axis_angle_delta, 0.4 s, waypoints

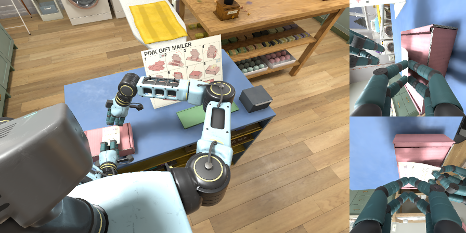R 479 -34 947, 5 48 -88, -99 11 0, 0, tips 18 -5 130, 19 8 131, -19 8 131, -19 -5 131. L 401 1 893, 90 -10 -43, -43 5 -90, 0, tips 19 6 130, 19 -5 130, -19 -5 130, -19 5 130. Base. Camera -13 -121 1627, 52 -21 -83, -34 -94 2

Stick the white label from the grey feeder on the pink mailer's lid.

right position: 0.1 0.4 0.0; rotation: 1.00 0.06 0.02 1.1; thumb: 0.0 0.2 -0.1; index: 0.0 -0.3 -0.2; middle: 0.0 -0.3 -0.2; ring: 0.0 0.3 -0.2
left position: 0.0 0.0 0.0; rotation: 0.87 0.45 -0.19 0.1; thumb: 0.0 -1.3 -0.7; index: 0.0 2.0 -1.2; middle: 0.0 2.2 -1.4; ring: 0.0 -2.2 -1.4
base: 0.0 0.0 0.0
